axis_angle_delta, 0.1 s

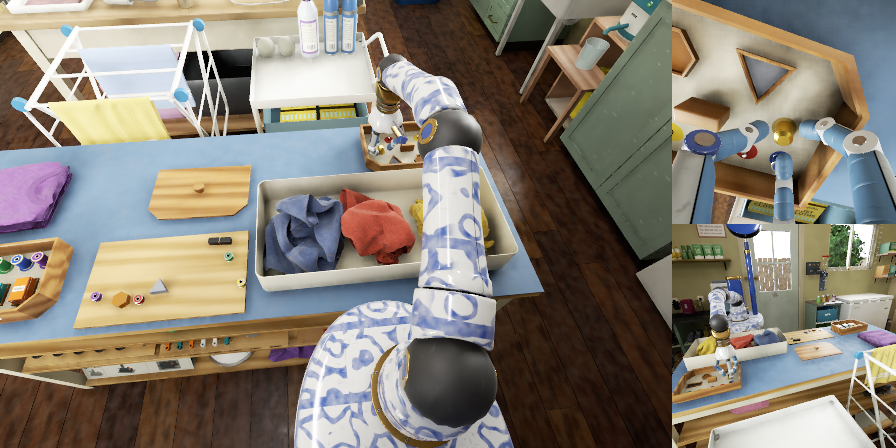R 719 -61 36, 9 -2 -100, 22 98 0, 34, tips 0 -25 146, 22 13 147, -22 13 147. Base. Camera 10 144 738, 54 -5 -84, -10 -100 0

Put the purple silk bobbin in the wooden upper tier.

position: -0.1 0.1 3.8; rotation: 0.00 0.02 1.00 0.5; gripper: 3.4; thumb: 0.0 0.0 0.0; index: 0.0 0.0 0.0; middle: 0.0 0.0 0.0
